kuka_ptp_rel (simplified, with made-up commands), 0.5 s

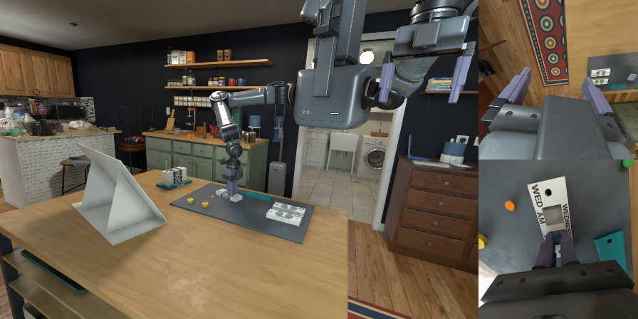R joints 80 50 -114 110 -61 -17 55, 381 -261 40, 0 0 -100, -100 -4 0, 14. L joints 141 32 -143 76 -84 45 116, 542 374 470, 0 0 -100, 0 -100 0, 94. Torso joints 776. Base. Camera 1086 425 432, -72 -66 -23, -68 73 5

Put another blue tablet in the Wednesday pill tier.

R: PTP_REL {A1 -0.02, A2 -0.12, A3 0.00, A4 -0.06, A5 -0.03, A6 -0.02, A7 0.09}
R: GRIP(34.0)
